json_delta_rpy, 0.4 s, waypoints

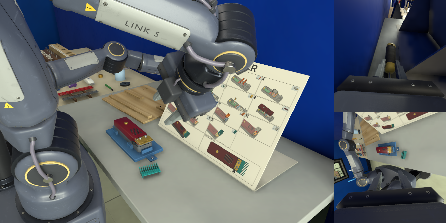R 283 -263 241, 0 71 -71, 0 -71 -71, 46. L 684 -43 26, 0 -87 -50, -100 0 0, 27. Base. Camera 17 -665 469, 50 74 -44, 82 -57 -3

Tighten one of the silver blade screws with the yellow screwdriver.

{"right": {"position": {"x": -0.5, "y": 0.0, "z": 0.3}}, "left": {"position": {"x": -17.1, "y": 47.9, "z": 56.1}, "rotation": {"roll": -0.2, "pitch": -0.1, "yaw": 0.1}, "grip": 0.15}}
